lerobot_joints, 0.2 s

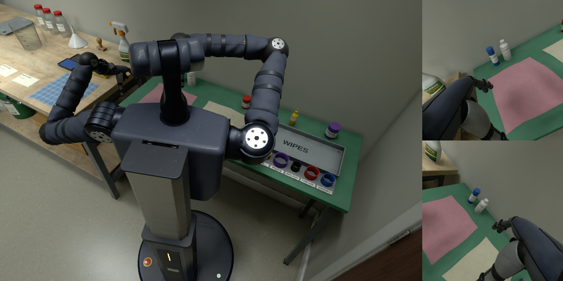R joints 112 9 -85 109 -103 98 -82, 436 68 260, 0 0 -100, 100 0 0, 96, tips 15 -12 123, 24 105 124, 6 106 125, -10 40 67, -21 39 59. L joints 12 58 10 113 79 -79 4, 480 353 131, 0 -25 -97, -94 32 -8, 96, tips 15 12 123, 24 -105 124, 6 -106 125, -10 -40 66, -22 -39 60. Torso joints 670. Base. Camera -417 -159 867, 65 8 -75, 16 -99 3
{"right_j1.pos": 112.2, "right_j2.pos": 8.6, "right_j3.pos": -84.7, "right_j4.pos": 108.6, "right_j5.pos": -103.0, "right_j6.pos": 97.5, "right_j7.pos": -81.5, "right_grip.pos": 100, "right_thumb_x.pos": 15.0, "right_thumb_y.pos": -12.3, "right_thumb_z.pos": 123.0, "right_index_x.pos": 23.7, "right_index_y.pos": 105.4, "right_index_z.pos": 124.3, "right_middle_x.pos": 6.1, "right_middle_y.pos": 106.3, "right_middle_z.pos": 125.3, "right_ring_x.pos": -10.2, "right_ring_y.pos": 40.4, "right_ring_z.pos": 66.7, "right_little_x.pos": -21.1, "right_little_y.pos": 38.9, "right_little_z.pos": 59.5, "left_j1.pos": 11.5, "left_j2.pos": 58.5, "left_j3.pos": 10.4, "left_j4.pos": 113.1, "left_j5.pos": 79.1, "left_j6.pos": -79.3, "left_j7.pos": 4.2, "left_grip.pos": 100, "left_thumb_x.pos": 15.1, "left_thumb_y.pos": 12.3, "left_thumb_z.pos": 123.0, "left_index_x.pos": 23.9, "left_index_y.pos": -105.4, "left_index_z.pos": 124.4, "left_middle_x.pos": 5.9, "left_middle_y.pos": -106.1, "left_middle_z.pos": 125.3, "left_ring_x.pos": -10.2, "left_ring_y.pos": -39.9, "left_ring_z.pos": 66.4, "left_little_x.pos": -21.7, "left_little_y.pos": -38.6, "left_little_z.pos": 60.1, "t1.pos": 670.2, "forward.pos": 0.0, "left.pos": 0.0, "turn_left.pos": 0.0}

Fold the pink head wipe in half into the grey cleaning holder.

{"right_j1.pos": 112.3, "right_j2.pos": 8.6, "right_j3.pos": -84.6, "right_j4.pos": 108.6, "right_j5.pos": -102.9, "right_j6.pos": 97.5, "right_j7.pos": -81.6, "right_grip.pos": 100, "right_thumb_x.pos": 14.9, "right_thumb_y.pos": -12.0, "right_thumb_z.pos": 123.1, "right_index_x.pos": 23.8, "right_index_y.pos": 105.4, "right_index_z.pos": 124.3, "right_middle_x.pos": 5.4, "right_middle_y.pos": 106.3, "right_middle_z.pos": 125.3, "right_ring_x.pos": -10.2, "right_ring_y.pos": 40.5, "right_ring_z.pos": 66.2, "right_little_x.pos": -20.8, "right_little_y.pos": 38.9, "right_little_z.pos": 59.5, "left_j1.pos": 19.7, "left_j2.pos": 58.7, "left_j3.pos": -1.1, "left_j4.pos": 109.9, "left_j5.pos": 77.9, "left_j6.pos": -75.7, "left_j7.pos": 3.5, "left_grip.pos": 100, "left_thumb_x.pos": 15.0, "left_thumb_y.pos": 12.0, "left_thumb_z.pos": 123.1, "left_index_x.pos": 23.6, "left_index_y.pos": -105.5, "left_index_z.pos": 124.3, "left_middle_x.pos": 5.5, "left_middle_y.pos": -106.2, "left_middle_z.pos": 125.3, "left_ring_x.pos": -10.2, "left_ring_y.pos": -39.9, "left_ring_z.pos": 66.2, "left_little_x.pos": -21.3, "left_little_y.pos": -38.6, "left_little_z.pos": 60.6, "t1.pos": 669.6, "forward.pos": 0.0, "left.pos": 0.0, "turn_left.pos": 0.0}
